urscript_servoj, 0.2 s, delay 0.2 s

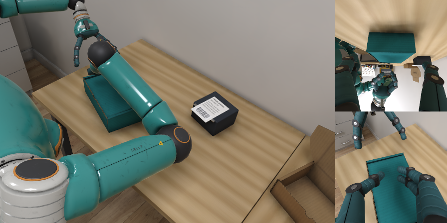R joints 91 21 -55 109 49 -79 119, 439 187 145, 34 57 -75, 91 -39 12, 27, tips 0 -23 145, 12 21 146, -12 20 147. L joints 53 83 -33 83 -42 84 -2, 469 316 113, -10 -79 -61, 99 -15 3, 126, tips 0 79 143, 12 -79 144, -12 -78 145. Torso joints 418. Base. Camera 68 -528 768, 48 51 -71, 78 -62 8
servoj([1.5917, 0.3666, -0.9622, 1.9096, 0.8607, -1.3753, 2.0701]) # right
rq_move(201) # right
set_thumb([0.000, -0.023, 0.145]) # right
set_index([0.012, 0.021, 0.146]) # right
set_middle([-0.012, 0.020, 0.147]) # right
servoj([0.9305, 1.4434, -0.5685, 1.4529, -0.7358, 1.4606, -0.0351]) # left
rq_move(0) # left
set_thumb([0.000, 0.079, 0.143]) # left
set_index([0.012, -0.079, 0.144]) # left
set_middle([-0.012, -0.078, 0.145]) # left
set_torso([0.418])
set_base([0.000, 0.000, 0.0000])

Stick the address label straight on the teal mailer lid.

servoj([1.7143, 0.4889, -1.0954, 1.9137, 0.6921, -1.5011, 1.9585]) # right
rq_move(203) # right
set_index([0.012, 0.021, 0.147]) # right
set_middle([-0.012, 0.021, 0.147]) # right
servoj([1.1587, 1.5322, -0.6805, 1.7383, -1.1237, 1.4360, 0.3463]) # left
rq_move(30) # left
set_thumb([0.000, 0.068, 0.146]) # left
set_index([0.012, -0.059, 0.146]) # left
set_middle([-0.012, -0.058, 0.147]) # left
